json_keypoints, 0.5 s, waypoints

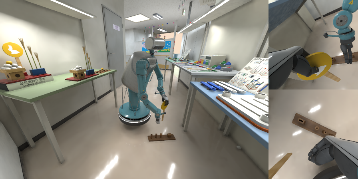R 356 -55 202, -11 85 -51, 7 -51 -86, 0, tips 14 41 123, 21 50 125, 4 49 125. L 407 53 380, 1 -2 -100, -84 54 -2, 4, tips 15 -37 124, 20 -55 126, 4 -56 125. Base. Camera 473 -1124 1036, -36 86 -37, 92 38 -1
{"right": {"points": [369.4, -156.9, 263.4, 355.0, -49.8, 210.3, 356.4, -60.0, 193.1], "thumb": [14.3, 41.0, 123.5], "index": [21.3, 50.5, 125.5], "middle": [3.7, 49.1, 124.8]}, "left": {"points": [405.1, 55.7, 499.5, 396.9, 59.5, 379.3, 416.7, 46.8, 379.8], "thumb": [14.6, -37.2, 124.3], "index": [19.7, -55.3, 125.6], "middle": [3.7, -56.2, 124.8]}, "base": [0.0, 0.0, 0.000]}

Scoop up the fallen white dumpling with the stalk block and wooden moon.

{"right": {"points": [369.4, -156.9, 263.3, 355.0, -49.7, 210.2, 356.4, -60.0, 193.0], "thumb": [15.1, 43.8, 122.5], "index": [21.3, 48.4, 124.3], "middle": [3.7, 48.6, 124.6]}, "left": {"points": [405.5, 55.6, 499.5, 398.6, 58.5, 379.3, 415.4, 47.7, 379.8], "thumb": [17.4, -58.1, 116.3], "index": [19.8, -40.3, 118.7], "middle": [4.3, -50.8, 122.3]}, "base": [62.7, 45.4, -0.278]}
